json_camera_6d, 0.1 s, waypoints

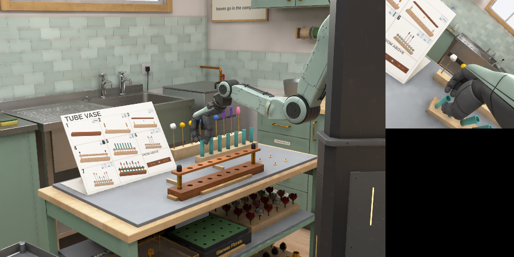R 40 45 1976, -2 97 25, -70 -19 69, 26, tips 19 33 149, 31 79 150, 8 79 150, -13 48 79. Base. Camera 592, -1 -98 -22
{"arm": {"position": [0.040, 0.045, 1.976], "rotation": [-0.715, 0.163, -0.680, -0.699, -0.195, 0.688], "gripper": 0.026, "thumb": [0.019, 0.033, 0.149], "index": [0.031, 0.079, 0.150], "middle": [0.008, 0.079, 0.150], "ring": [-0.013, 0.048, 0.079]}, "base": [0.000, 0.000, 0.000]}

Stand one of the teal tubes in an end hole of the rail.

{"arm": {"position": [0.040, 0.052, 1.977], "rotation": [-0.715, 0.162, -0.680, -0.699, -0.213, 0.683], "gripper": 0.011, "thumb": [0.019, 0.042, 0.149], "index": [0.031, 0.070, 0.150], "middle": [0.008, 0.071, 0.150], "ring": [-0.013, 0.048, 0.079]}, "base": [0.000, 0.000, 0.000]}
